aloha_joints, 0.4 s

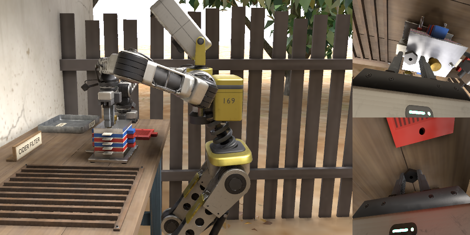R joints 92 35 -101 119 87 -81 1, 354 -98 24, 0 0 -100, -99 12 0, 30. L joints 115 39 -103 114 109 -85 -115, 381 126 146, 0 0 -100, -11 -99 0, 44. Torso joints 340. Base. Camera 164 1500 461, -2 -98 -21, -100 2 0
[2.007, 0.674, -1.797, 1.983, 1.898, -1.489, -1.999, 0.40, 1.611, 0.614, -1.760, 2.078, 1.523, -1.414, 0.017, 0.28, 0.340, 0.000, 0.000, 0.000]

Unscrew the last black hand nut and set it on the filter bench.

[2.006, 0.675, -1.796, 1.982, 1.898, -1.487, -2.000, 0.18, 1.602, 0.614, -1.765, 2.076, 1.511, -1.406, 0.020, 0.40, 0.340, 0.000, 0.000, 0.000]
